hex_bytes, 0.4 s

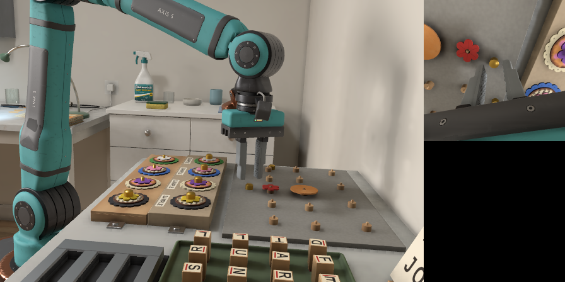R 81 221 771, 0 100 0, -95 -1 -32, 25. Camera 264, 1 21 98, 100 -3 0

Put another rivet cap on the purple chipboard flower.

7FF7FC8D0800800800C5C
